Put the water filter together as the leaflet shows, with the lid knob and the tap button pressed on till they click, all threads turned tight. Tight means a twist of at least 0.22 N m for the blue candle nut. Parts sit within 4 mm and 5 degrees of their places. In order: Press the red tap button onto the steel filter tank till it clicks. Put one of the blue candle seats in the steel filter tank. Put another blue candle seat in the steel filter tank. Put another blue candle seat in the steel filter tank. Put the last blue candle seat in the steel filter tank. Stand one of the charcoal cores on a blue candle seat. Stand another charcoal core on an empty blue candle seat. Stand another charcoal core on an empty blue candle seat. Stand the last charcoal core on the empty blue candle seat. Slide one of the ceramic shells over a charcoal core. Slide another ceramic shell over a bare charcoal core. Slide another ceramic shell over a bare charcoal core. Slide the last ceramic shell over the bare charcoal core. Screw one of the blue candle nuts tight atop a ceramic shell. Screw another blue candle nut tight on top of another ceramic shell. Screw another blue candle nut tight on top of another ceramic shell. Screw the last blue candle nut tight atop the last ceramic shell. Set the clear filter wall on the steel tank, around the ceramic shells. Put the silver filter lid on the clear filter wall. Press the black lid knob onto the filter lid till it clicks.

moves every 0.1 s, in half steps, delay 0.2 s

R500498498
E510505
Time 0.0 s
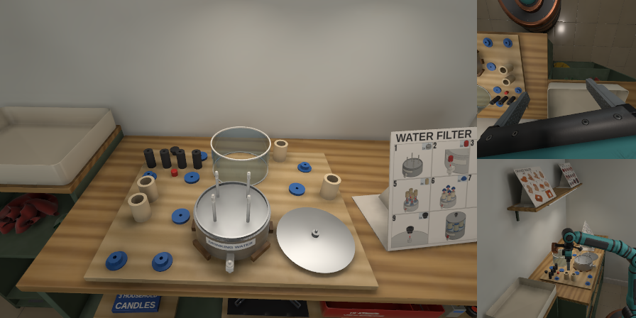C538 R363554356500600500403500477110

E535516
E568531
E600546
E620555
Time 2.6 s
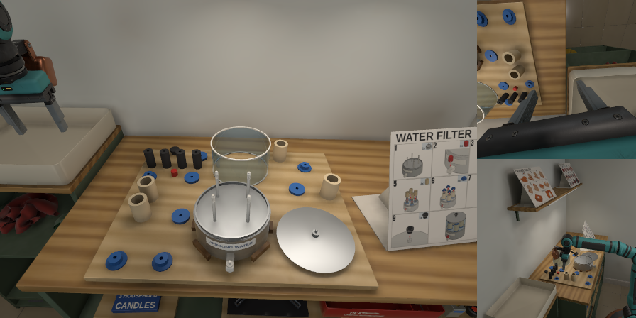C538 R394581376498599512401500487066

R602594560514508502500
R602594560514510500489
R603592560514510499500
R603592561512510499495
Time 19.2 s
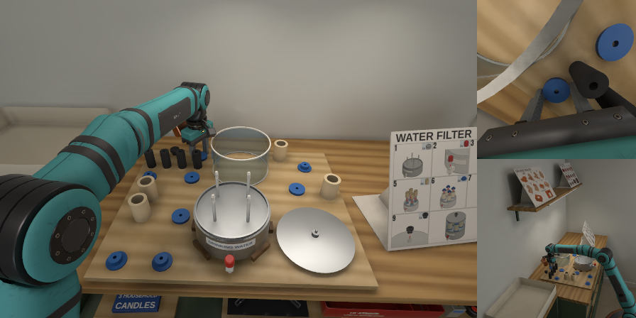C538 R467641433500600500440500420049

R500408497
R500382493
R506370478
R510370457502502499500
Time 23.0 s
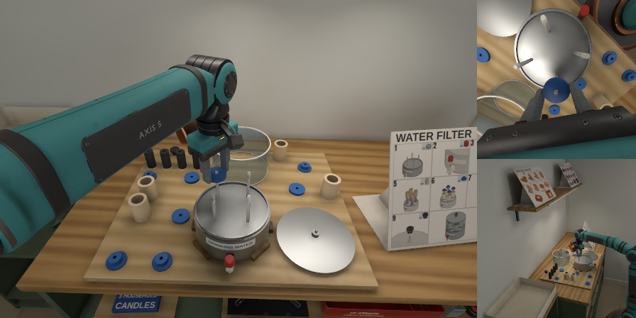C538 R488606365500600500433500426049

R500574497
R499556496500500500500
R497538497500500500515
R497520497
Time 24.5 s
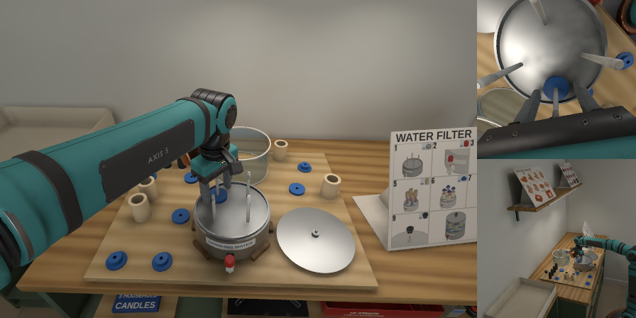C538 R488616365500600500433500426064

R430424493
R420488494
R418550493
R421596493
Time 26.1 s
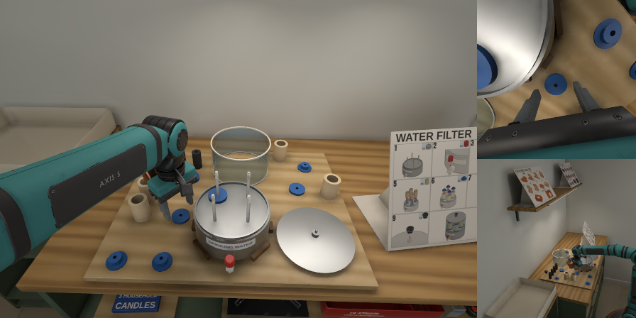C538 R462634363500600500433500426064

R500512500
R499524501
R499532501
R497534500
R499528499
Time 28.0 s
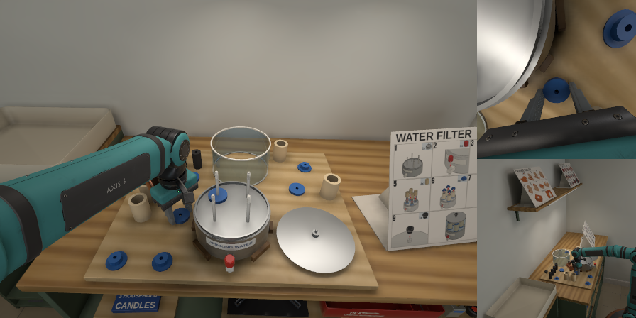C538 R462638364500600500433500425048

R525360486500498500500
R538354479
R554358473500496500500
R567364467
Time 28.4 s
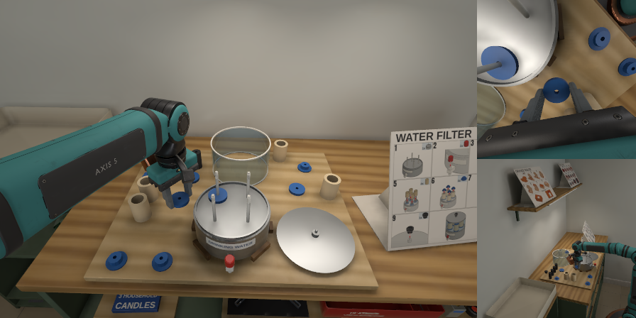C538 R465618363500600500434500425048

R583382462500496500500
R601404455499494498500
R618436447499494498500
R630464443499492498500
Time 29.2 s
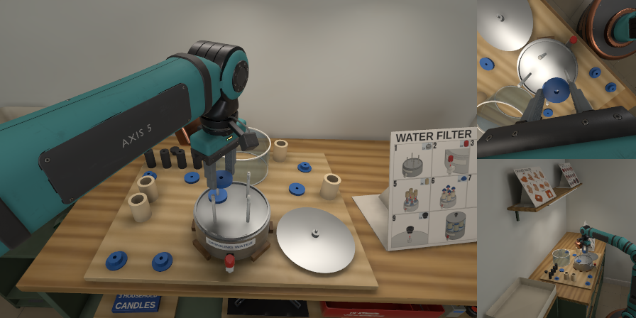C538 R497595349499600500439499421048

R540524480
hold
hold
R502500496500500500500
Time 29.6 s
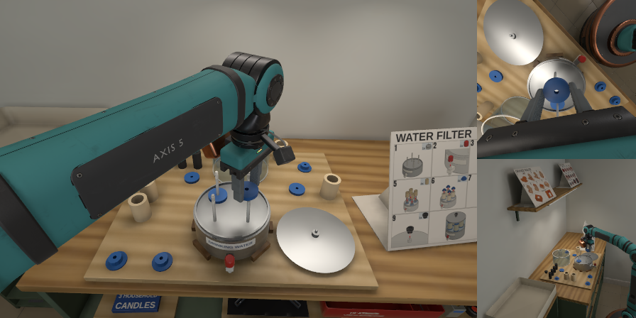C538 R507598345500600500440500420048

hold
hold
R499504498
R499508498
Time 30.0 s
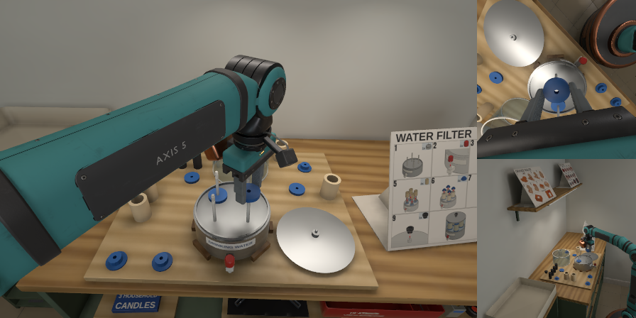C538 R507599345500600500440500420048

R499512498
R499512498
hold
hold
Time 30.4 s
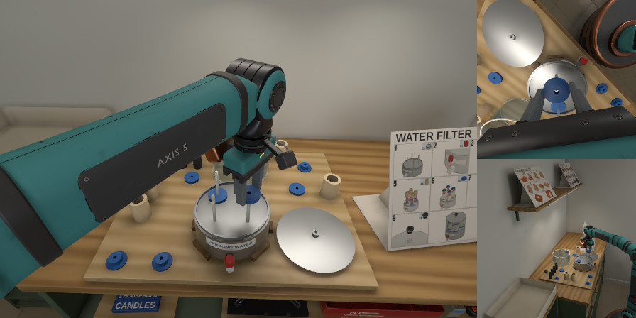C538 R507600345500600500440500420048

hold
hold
R498518497
R498542497
R499568498
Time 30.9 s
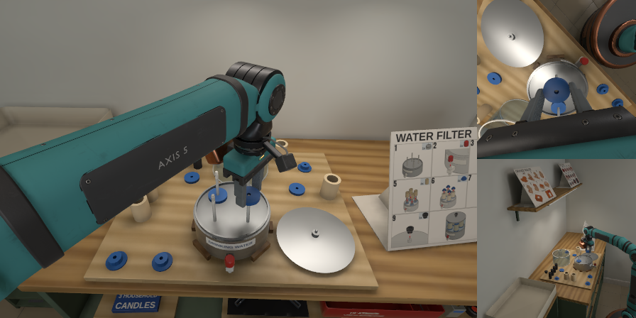C538 R507601345500600500440500420048

R499580498
R499580498
R498572497
R498554497
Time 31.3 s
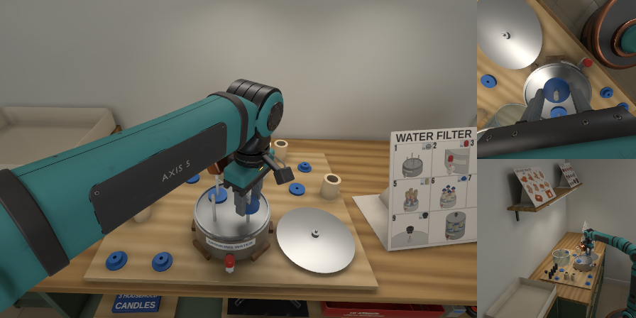C538 R507611345500600500440500420048

R498538497500500500516
R499522498
hold
hold
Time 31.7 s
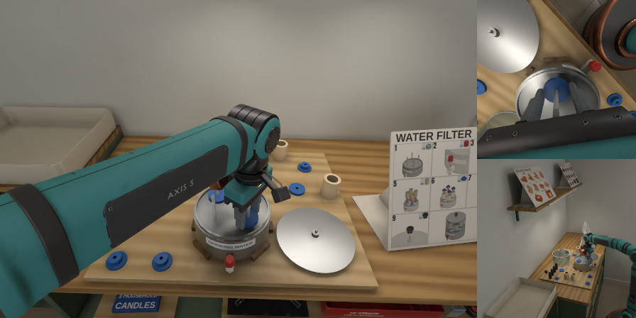C538 R507620345500600500440500420064

hold
hold
R499468496
R499436496
R498398497
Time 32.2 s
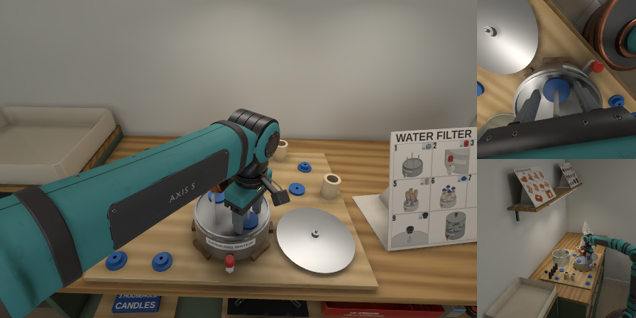C538 R507621345500600500440500420064

R499376498
R504366505500496500500
R512370513500492500500
R532402536500480500500
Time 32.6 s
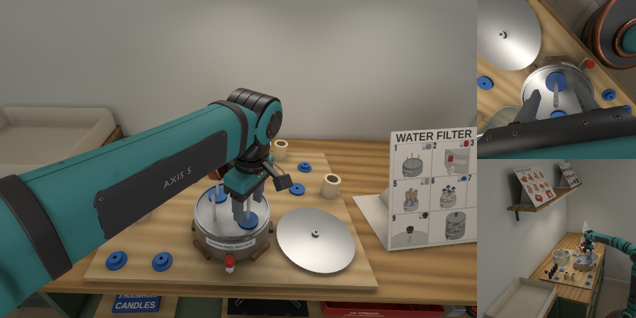C538 R507607345500600500440500420064

R552442558500466500500
R569480576500456500500
R576506584500452500500
R579530587500452500500
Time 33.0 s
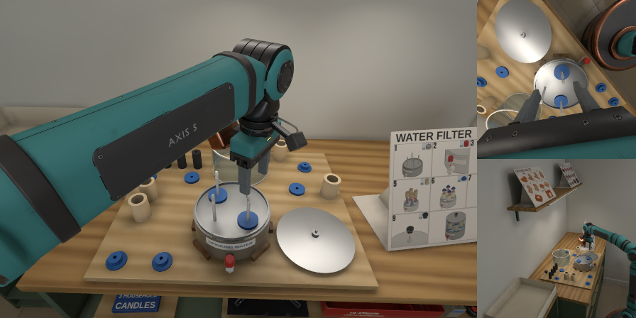C538 R512592351500600500450500414064

R577550588500450500500
R578566588500450500500
R577574587500450500500
R577580585502452500500
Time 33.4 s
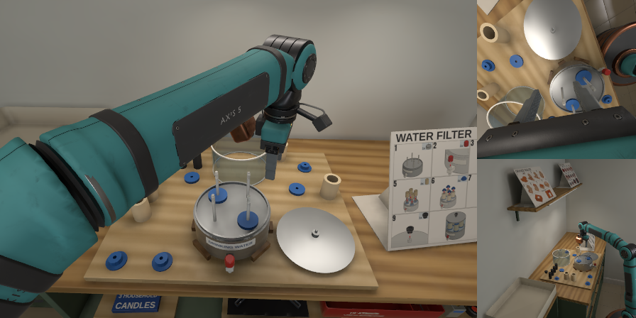C538 R525597365499600500474500403064

R574586583502454500500
R572590580502454498500
R568594576500456498500
R558598564500462498500
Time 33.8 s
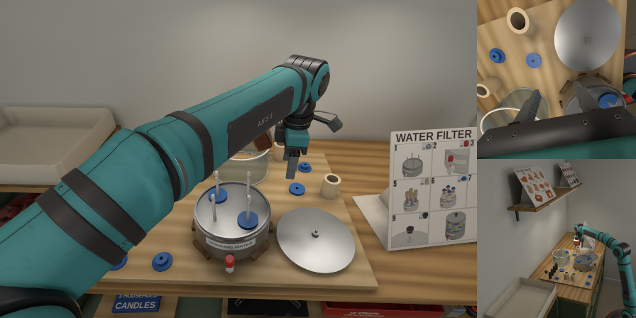C538 R537610379499600500500500400064

R547600551500470500500
R530588531
R515570515
R505544505
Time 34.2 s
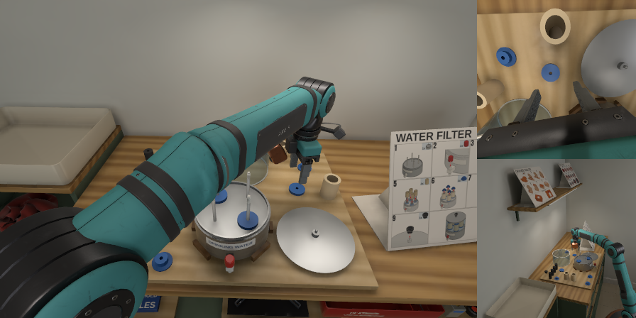C538 R546626389500600499520499402064

hold
hold
hold
hold
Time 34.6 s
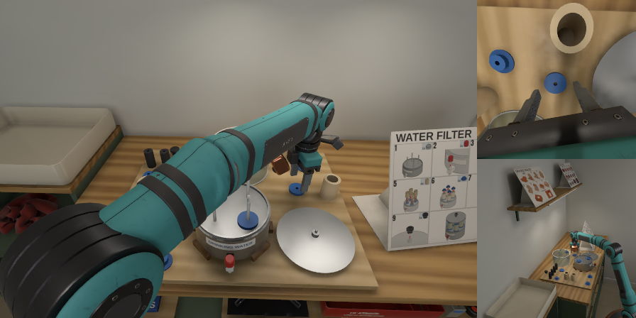C538 R548633390500600499522500403064

hold
R498510500
R498524500
R498534500
R498534500
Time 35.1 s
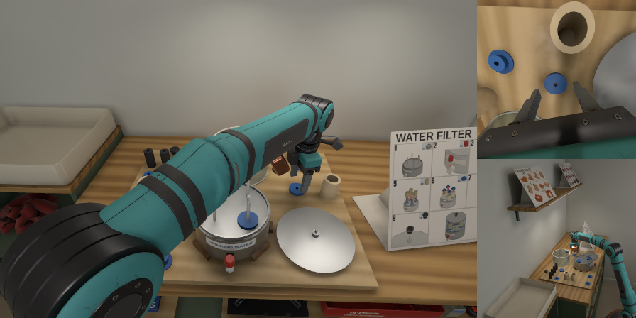C538 R548634390500600500522500403064

R497528497
R498520498
R498510498
hold
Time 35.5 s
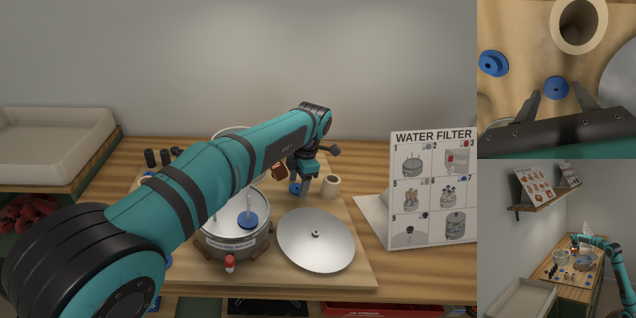C538 R547640391500600500522500403064

hold
R498498498500500500478
hold
hold
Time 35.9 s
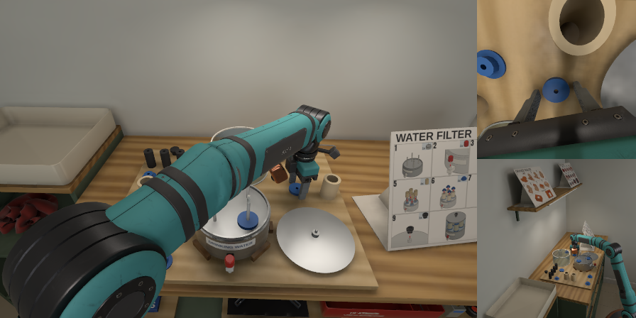C538 R547641391500600500522500403062

hold
hold
R498496498500500500492
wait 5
R497496497
hold
hold
R498496498
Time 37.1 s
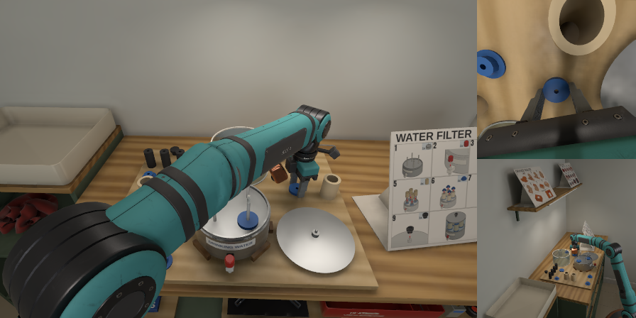C538 R547641391499600499522500403047

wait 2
R498474498
R493450494500498498500
R477422484502492498500
R457404472502486499500
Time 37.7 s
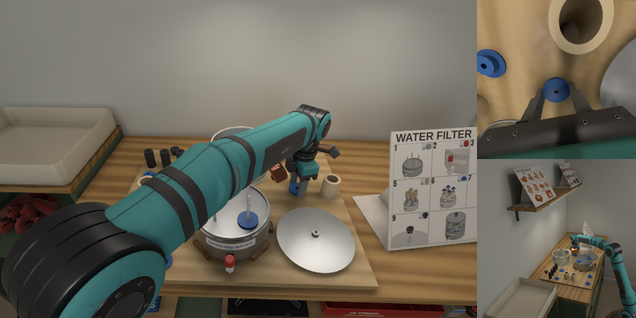C538 R547639390500600499523499403047

R440394459500482500500
R430394451500478500500
R423394449500476500500
R420396447500476500500
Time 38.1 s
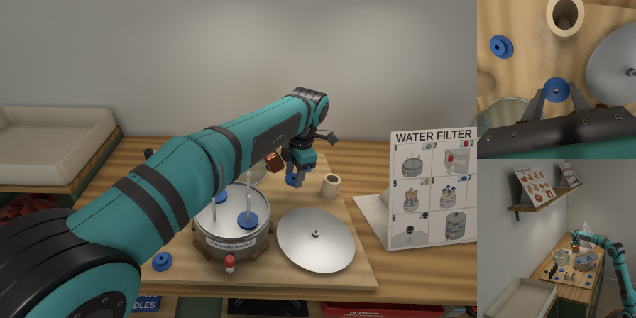C538 R540624385500600500531500405047

R420396445499476502500
R419398444499476502500
R416400442499474502500
R413406441500474500500
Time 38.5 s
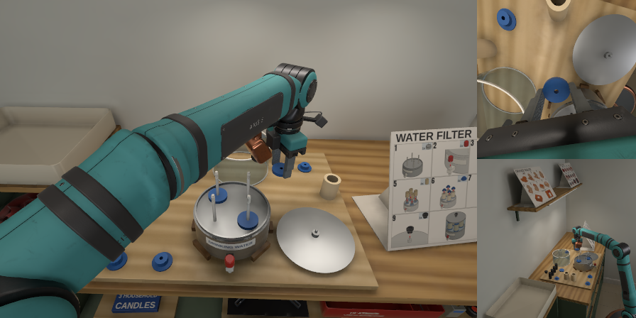C538 R527608377500600500543500410047

R410430439500472500500
R411458438500472500500
R426490449500478500500
R448512463500484500500
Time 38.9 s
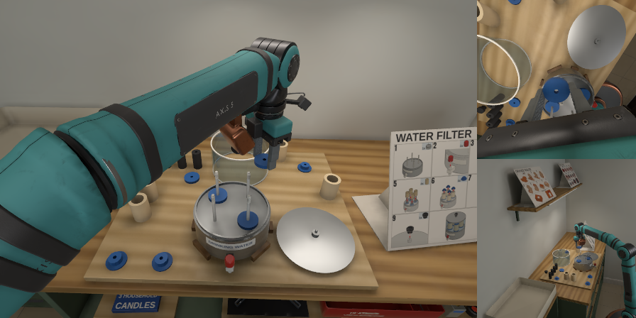C538 R514596369500600500556500417047

R471516479
hold
hold
hold
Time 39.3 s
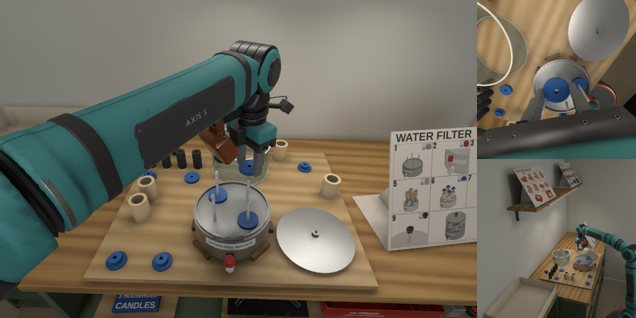C538 R508598364500600500562500421047

hold
R498504499
R498510499
R498514499
R500512497
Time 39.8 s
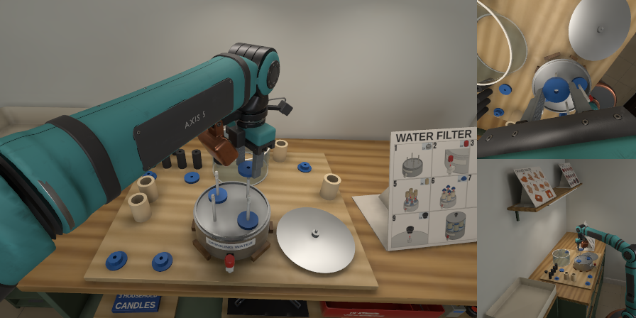C538 R507599364500600500562500421047

R500508497
hold
hold
hold
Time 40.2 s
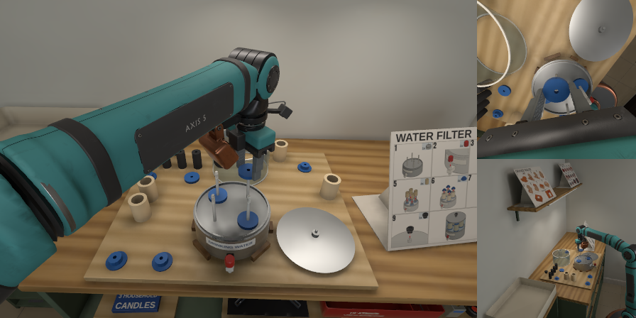C538 R508601364500600500562500421047

hold
R497518498
R497540498
R497566498
R500580497500500500504
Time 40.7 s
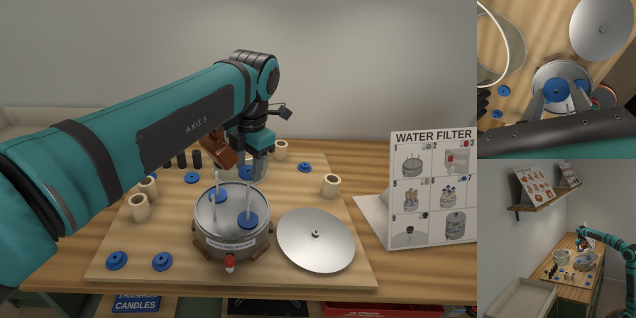C538 R507602364500600500562500421047

R500580497
R500572497
R498554496
R497538498500500500517
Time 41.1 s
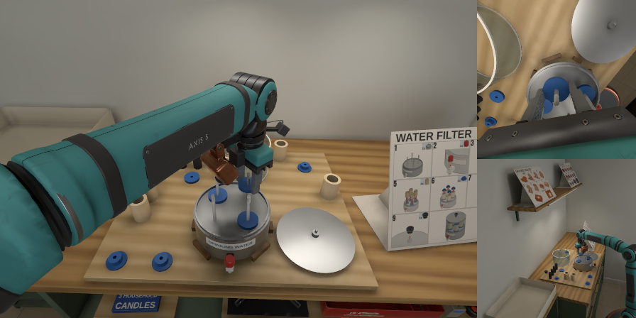C538 R508615364500600500562500421047

hold
R498508499
hold
hold
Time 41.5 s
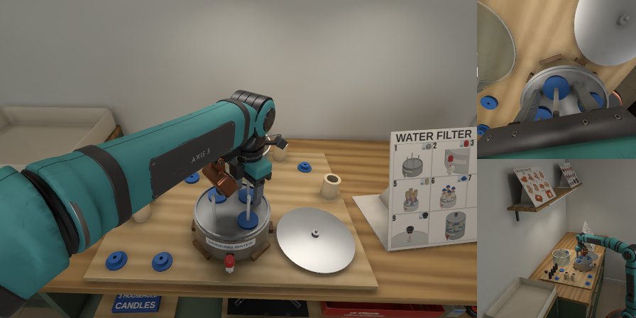C538 R507621364500600500562500421064

hold
R498464496
R498430496
R498388496
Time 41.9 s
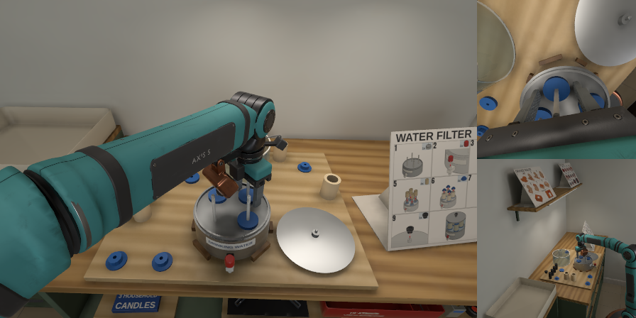C538 R507621364500600500562500421064

R497366500
R486362512
R467376525
R438412550
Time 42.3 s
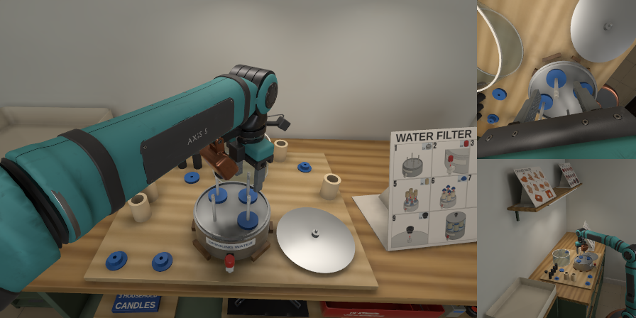C538 R507605364500600500562500421064

R412454574
R397498590
R391530595
R393554592
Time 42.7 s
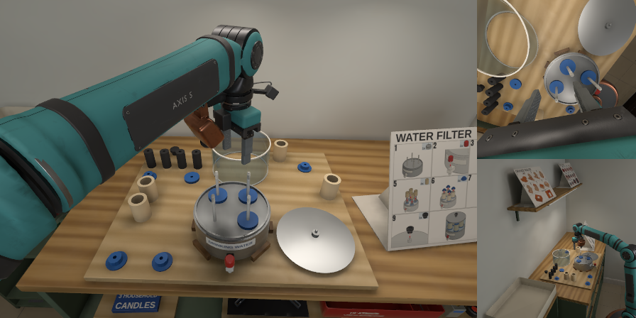C538 R496592375500600500562500421064

R396570588
R400578587
R401582585
R403586582
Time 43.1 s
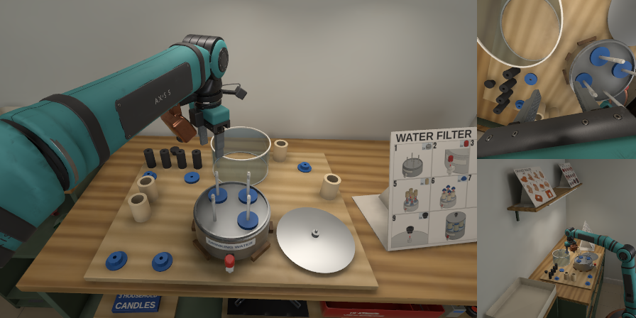C538 R480602389500600499562499421064

R407592577
R430606557
R456616534
R480608512
